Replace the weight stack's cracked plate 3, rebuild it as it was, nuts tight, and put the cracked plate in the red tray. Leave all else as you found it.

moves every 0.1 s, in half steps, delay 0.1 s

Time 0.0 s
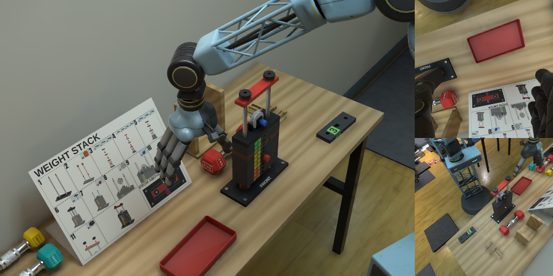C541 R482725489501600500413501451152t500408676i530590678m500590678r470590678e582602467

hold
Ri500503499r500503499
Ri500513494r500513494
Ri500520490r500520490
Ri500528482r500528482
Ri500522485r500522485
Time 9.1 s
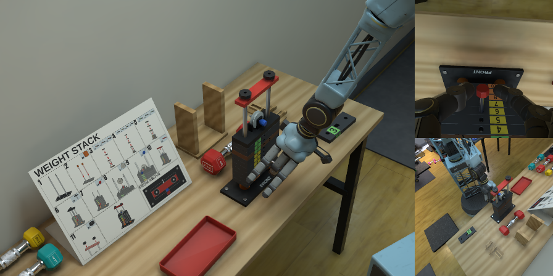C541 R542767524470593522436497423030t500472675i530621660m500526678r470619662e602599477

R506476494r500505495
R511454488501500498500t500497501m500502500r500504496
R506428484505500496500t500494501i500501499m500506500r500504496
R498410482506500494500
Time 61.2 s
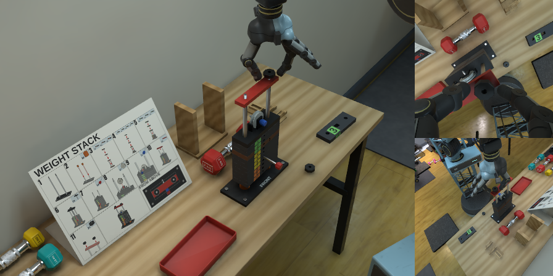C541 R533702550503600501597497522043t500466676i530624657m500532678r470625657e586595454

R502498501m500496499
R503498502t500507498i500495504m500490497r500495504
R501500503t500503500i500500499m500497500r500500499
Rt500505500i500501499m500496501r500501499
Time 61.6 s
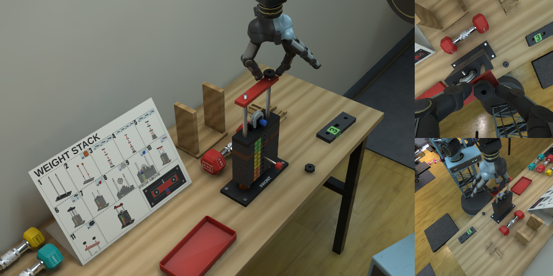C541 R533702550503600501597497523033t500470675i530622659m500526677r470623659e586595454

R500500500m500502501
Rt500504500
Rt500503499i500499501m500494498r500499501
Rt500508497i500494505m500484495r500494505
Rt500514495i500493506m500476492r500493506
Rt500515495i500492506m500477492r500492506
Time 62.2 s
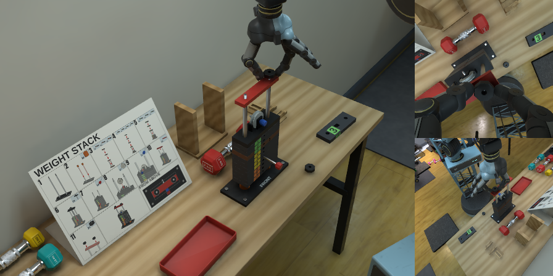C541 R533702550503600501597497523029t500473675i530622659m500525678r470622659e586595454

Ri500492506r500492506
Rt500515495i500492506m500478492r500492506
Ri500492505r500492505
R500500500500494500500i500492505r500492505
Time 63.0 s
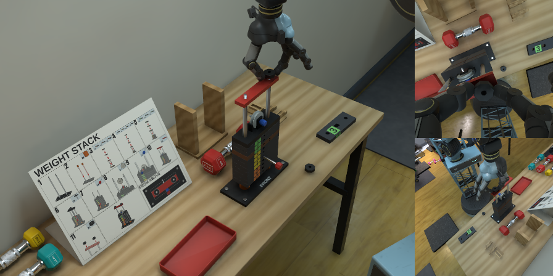C541 R533702550503600502584497555028t500473675i530603672m500524678r470603672e589594456

R503498499502414501500i500493503r500493504
R503500499500414500500
R499500502500412500500
R500498500500414500500
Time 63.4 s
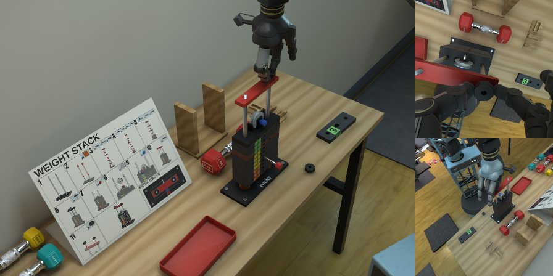C541 R533702550501600503532497595028t500473675i530596676m500524678r470596676e594593458

R503496499500416500500
R502498501500418500500
R502500501500418500500
R500500500502416501500
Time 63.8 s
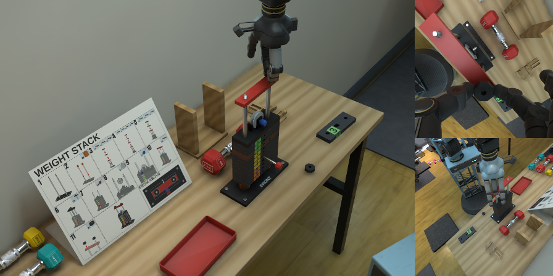C541 R533702550499600503477497597028t500473675i530595676m500524678r470595676e598592460

R500500500502416501500
R502500501500416500500
R502500501501416498500
R502498501501418498500
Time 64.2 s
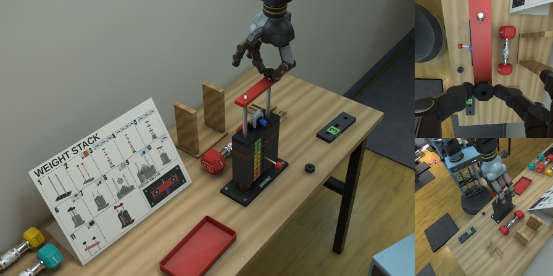C541 R533702550497600502419497559028t500473675i530595676m500524678r470595676e602592463

R500498500500418500500
R499500502500416500500
R502500501500414500500
R500500500500430500500
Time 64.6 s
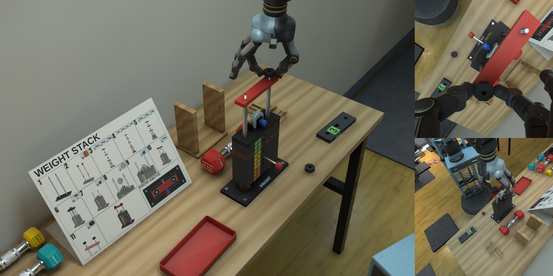C541 R533701550497600500400497508028t500473675i530595676m500524678r470595676e605592466

R500500500500464500500
hold
hold
hold
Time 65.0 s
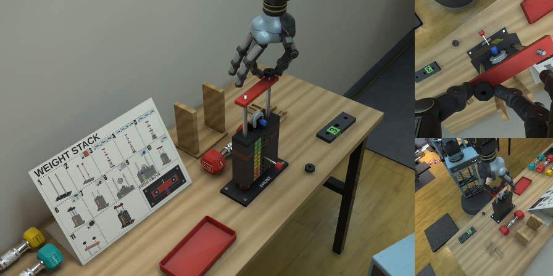C541 R533701550497600499403497475028t500473675i530595676m500524678r470595676e606593468

R502480504500502500500t500513496i500499501m500479493r500499500
R509462511500510500500t500511497m500482494
R530462530500530500500t500510497m500484495
R550478548500550500500t500509497m500485495
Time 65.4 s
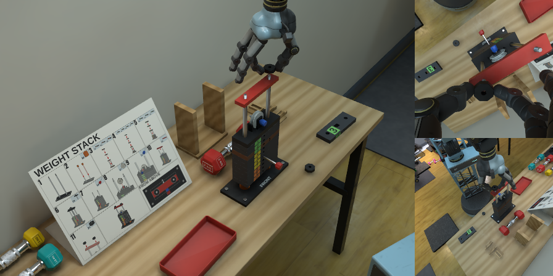C541 R535696552497600499402497481028t500473675i530595676m500524678r470594677e607592467

R568504553499562502500t500508498m500486496
R580528546500564500500m500487496
R580552535500560500500
R573570525500554500500t500508498
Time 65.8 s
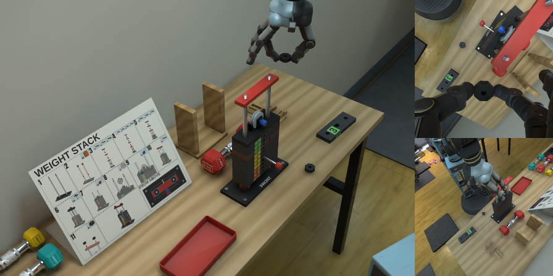C541 R550699562497600501403497526029t500473676i530595677m500525678r470594677e610592469

R562582515500548500500m500488496
R555586511500542500500
R549590506500538500500
R543594505501536498500e481516521
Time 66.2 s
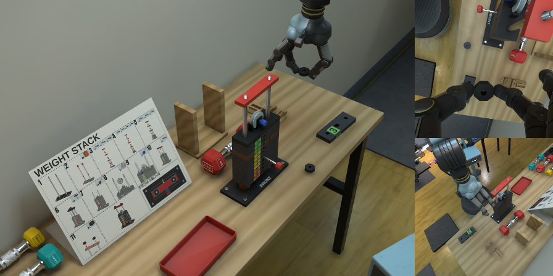C541 R563717565497600501418497558029t500473676i530594677m500525678r470594677e609594473

R535598502501534498500t500507498e476520525
R527600499500530500500e477524530
R523602498502528501500
R517602500502528501500
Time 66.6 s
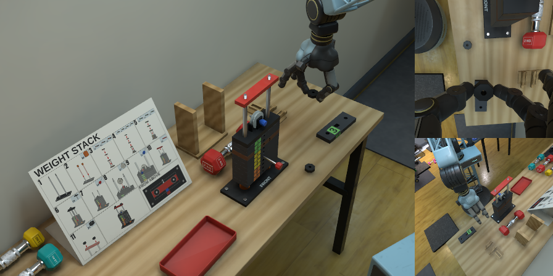C541 R570738565498600501435497576029t500472676i530594677m500525678r470594677e604599480

R511604498500526500500
R508604498501524498500
R504604498503524499500
R501602496502524501500
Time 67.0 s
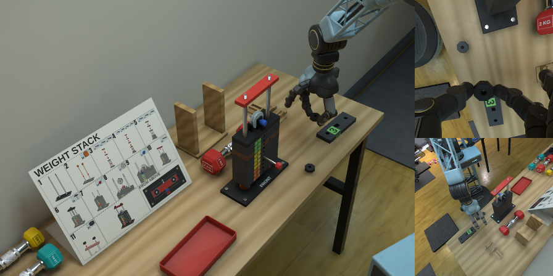C541 R572761565499600502451498587029t500472676i530594677m500525678r470594677e597608489

R498600496500522500500
R495596497500518500500
R493582496502512501500
R497566498502506501500
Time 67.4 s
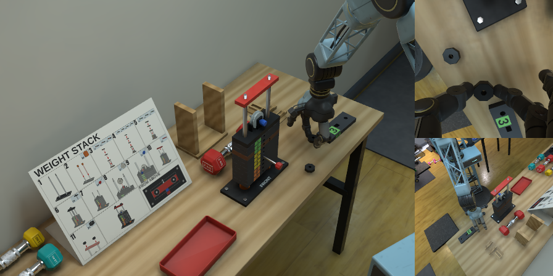C541 R572782564499600502465498594029t500472676i530594677m500525678r470594677e590620499

R500546500
R500530500t500506498m500491497
R500514500t500502499m500497499
Rt500499500m500501500
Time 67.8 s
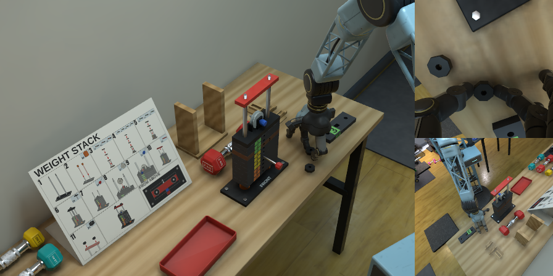C541 R572790564499600502467497594029t500473675i530594677m500525678r470594677e589624502

hold
Rt500498501
Rt500498501m500500499
Rt500495501m500502500
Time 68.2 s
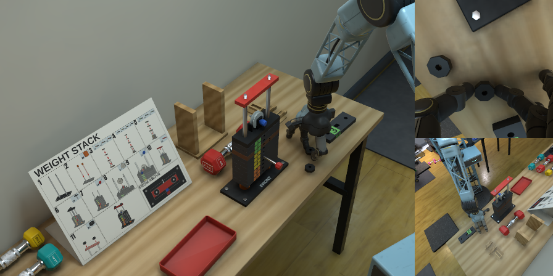C541 R572791564499600502467498594032t500472675i530594677m500527678r470594677e589624502

Rt500494501m500502500
Rt500493501m500502500
Rm500501500
Rt500493502
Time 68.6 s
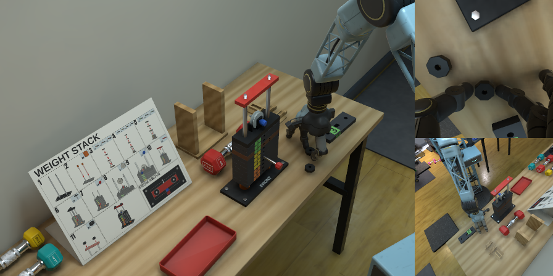C541 R571791565499600503467497594037t500470675i530594677m500530678r470594677e589624503

Rt500492502
hold
Rt500491502
hold
Rt500491503
hold
R502502497t500490503i500506497m500502500r500506497
R502484497500502500500t500489502i500517491r500516491
R503460495502506501500t500490502i500519489r500520489
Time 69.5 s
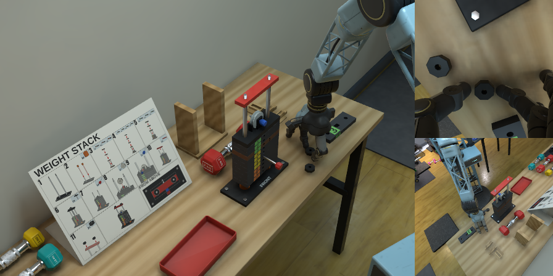C541 R572789564499600502467498594045t500463677i530600674m500531678r470599674e589623502

R508430491502516501500t500498500i500518489m500503500r500520488
R516408484500530500500t500503499i500514490r500515489
R515398481500540500500t500505498i500511491r500510492
R515394478498546499500r500505495
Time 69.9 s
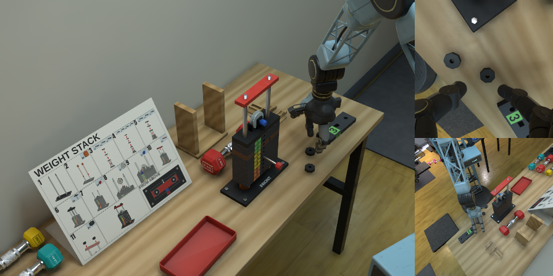C541 R574774562499600504483496598049t500461677i530619662m500533678r470619662e591615494

R511392476498550499500i500504496
R507392476498552499500i500505496r500505496
R501392477497554501500t500501500i500503497r500503497
R496392478497554501500i500505496r500503497e502460422
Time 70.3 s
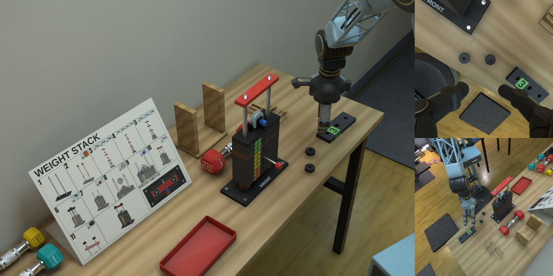C541 R576749557500600504525496597047t500464676i530623659m500534678r470620661e594599472

R490392479498554499500i500502498r500505496
R481392478498556499500r500503497
R476394479498558499500
R471396478497560498500r500505496
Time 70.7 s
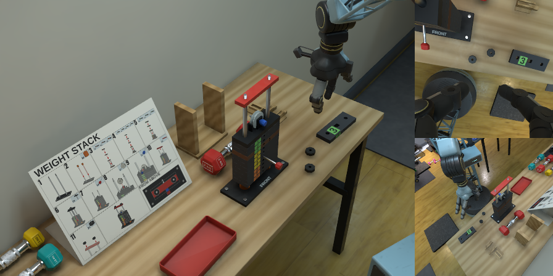C541 R573728553501600504558497581046t500464676i530625657m500534678r470620661e595593460

R460398478497564498500r500503497
R452404478498566499500r500503497
R442412478497568501500r500505496
R435422478497570501500r500505496
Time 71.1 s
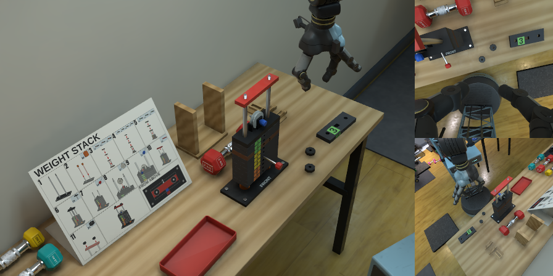C541 R565707548502600503589497545046t500464676i530625657m500534678r470618663e597589448

R427436480498570499500r500505496
R422450479498570499500r500505496
R414468481497572501500
R407488481497574501500e432528486
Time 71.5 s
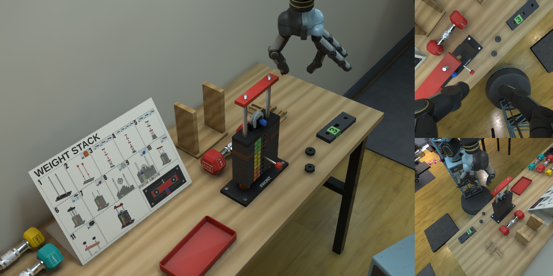C541 R549694543503600501600497493046t500464676i530625657m500534678r470623658e592590442

R402508480497570501500r500501499e422534486
R405524480500566500500
R425528486500552500500
R448526491499536502500
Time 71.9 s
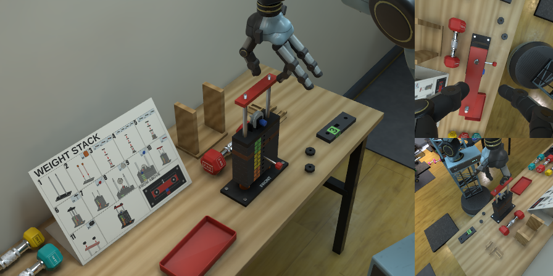C541 R528698539504600499581496441046t500464676i530625657m500534678r470625657e574598439

R473516497499520502500
hold
hold
hold
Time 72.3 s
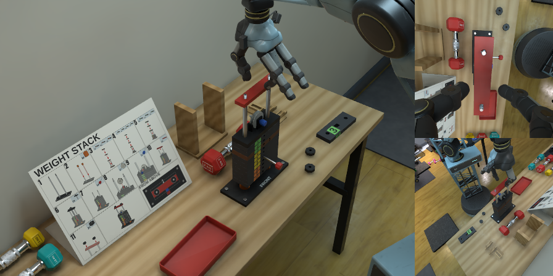C541 R524700539503600498575496434046t500464676i530625657m500534678r470625657e570600439

R500500500
hold
hold
R500500500
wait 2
R502518504
R504536505t500501500m500498500
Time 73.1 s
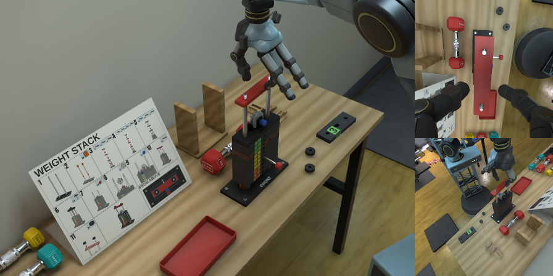C541 R524700539503600498576497435046t500464676i530625657m500534678r470625657e570601439

R504540505m500499500
R502530504t500507498i500497502m500488497r500497502
R502516501t500501500i500501500m500499500r500499500
Ri500501500m500499500r500501499
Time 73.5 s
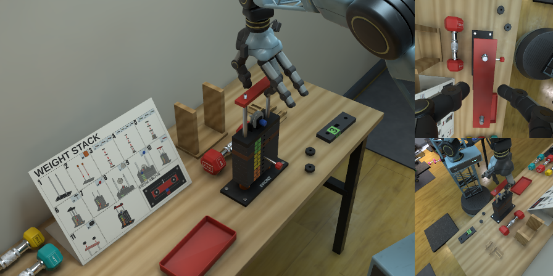C541 R525707539503600498576496435042t500466675i530624657m500531678r470624657e568602441

Rt500510498i500498502m500487496r500498502
Rt500500501i500501500m500500501r500502499
R500500500t500503501m500498501
Rt500502500i500503497m500497500r500501499
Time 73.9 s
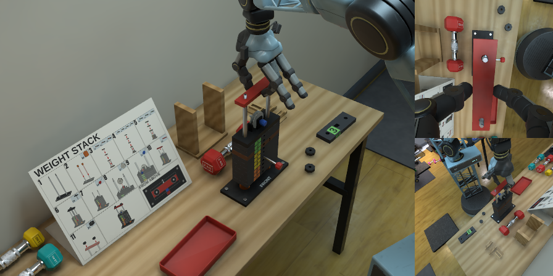C541 R525708539503600498576497435029t500471675i530621660m500523676r470623658e568602441

Rt500516495i500499501m500477491r500496503
Rt500527489i500494505m500461481r500493506
Rt500529488i500492507m500460479r500492506
Ri500491507m500460479r500492506
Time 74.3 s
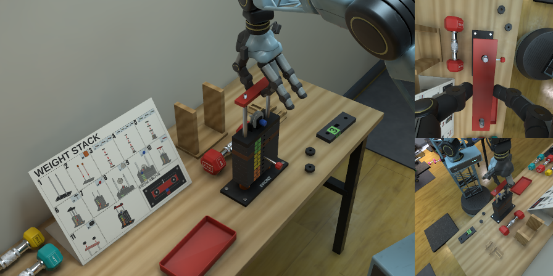C541 R525708539503600498576497435026t500473675i530620661m500522676r470621660e568602441

Ri500492506r500492506
Ri500494504r500492505
Rr500492505
Rr500492505
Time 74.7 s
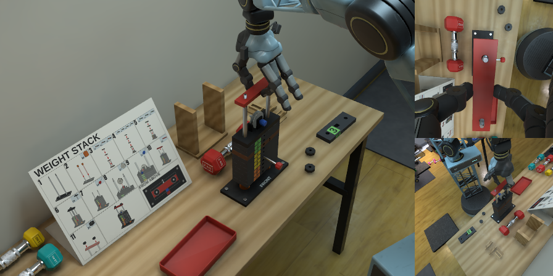C541 R525708539503600498576497435025t500473675i530607671m500522676r470610668e568602441

Ri500502499r500492505
R500498500r500492505
R500488500r500491504
R500478500
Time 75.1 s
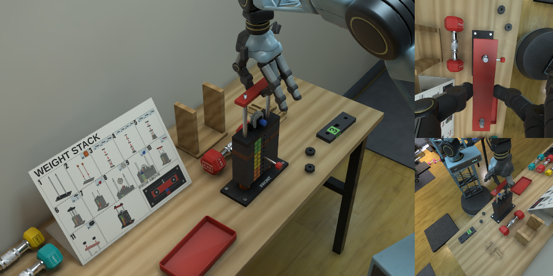C541 R525708539503600498576497435025t500473675i530606671m500522676r470602673e568602441

R500468500
R502462501r500498501
R503462499
R502468501
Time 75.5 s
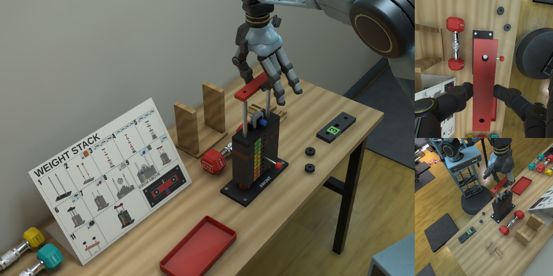C541 R525701539503600498576497435025t500474675i530608670m500522676r470595676e571600440

R500482500
hold
hold
hold
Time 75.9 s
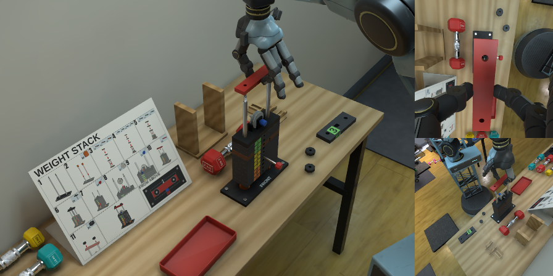C541 R525698539503600498576497435025t500474675i530608670m500522676r470595676e571600439

R519496493500496500500
R540494484500490500500
R564498476502482501500
R577514472500478500500
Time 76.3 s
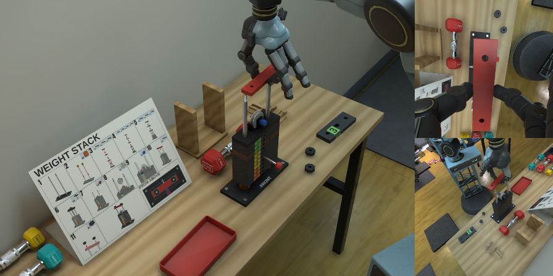C541 R530697537503600498579497439025t500474675i530608670m500522676r470595676e575597438

R578538473500476500500
R573556477500476500500
R567572483498478499500
R559580491498480499500
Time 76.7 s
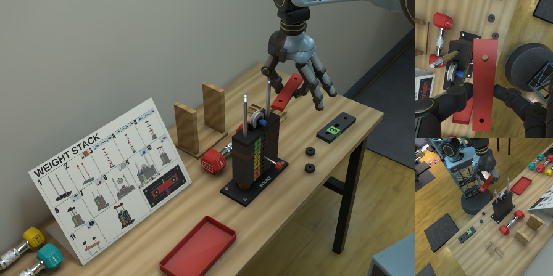C541 R547707532502600499589498454025t500474675i530608670m500522676r470595676e586591435

R550588497501482498500
R546590500501482498500
R542592502500482500500
R539594507500484500500
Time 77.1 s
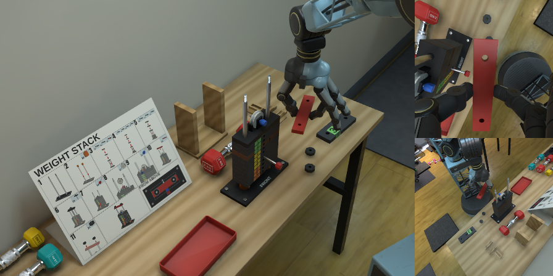C541 R558729531503600498595497469025t500474675i530608670m500522676r470595676e585593442

R537594510500486500500
R533594515502486501500
R533594520502488501500
R533594522500490500500
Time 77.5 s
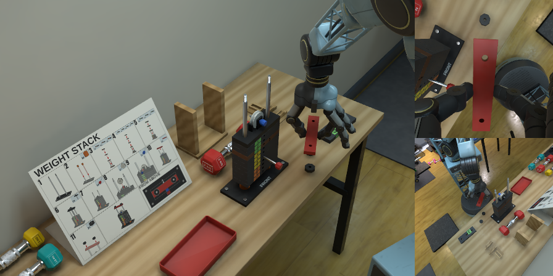C541 R565747533503600499598497478025t500474675i530608670m500522676r470595676e580597450

R531592526501494498500
R529592529
R528586531502498501500
R525578531
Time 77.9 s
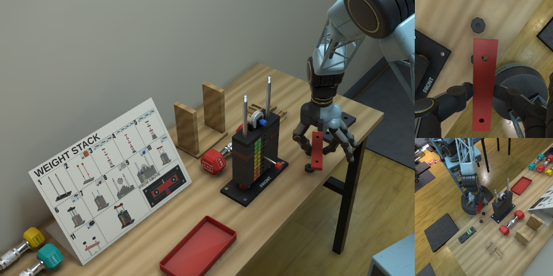C541 R571768539504600499598496482025t500474675i530608670m500522676r470595676e573607465

R520560528
R514542519
R506520509
hold
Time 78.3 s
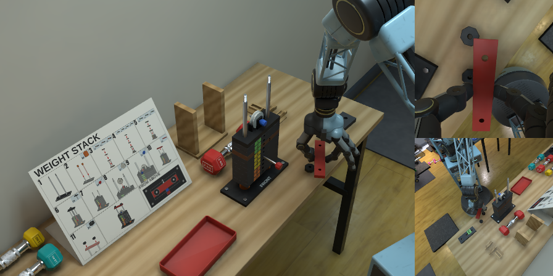C541 R575780544503600499598497483025t500474675i530608670m500522676r470595676e571615478

hold
hold
R492506516
R486514532
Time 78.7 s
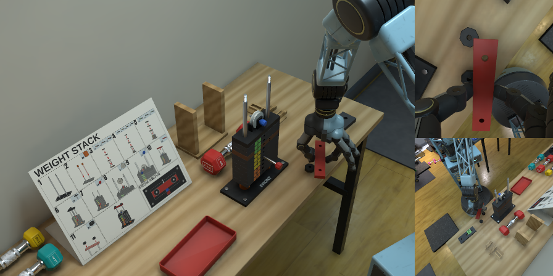C541 R575780545503600499598497483025t500474675i530608670m500522676r470595676e571617479

R481520543
R481522545
R485520536
R490520522
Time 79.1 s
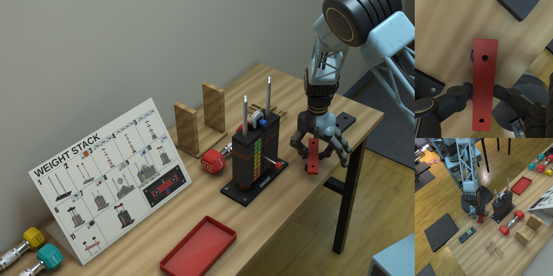C541 R571785553503600499598497483025t500474675i530608670m500522676r470595676e568622484

R496518509
R499516504t500521492m500469486
R502510501t500507498m500489497
Rt500499500m500500501
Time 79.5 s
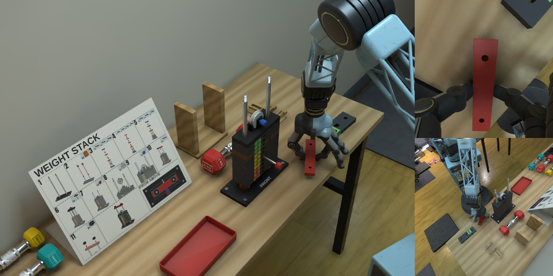C541 R570788555503600499598497483025t500473675i530608670m500522676r470595676e567626487

Rm500501500
Rt500499500
Rm500500499
Rt500498500m500502500
Rt500498500m500502500
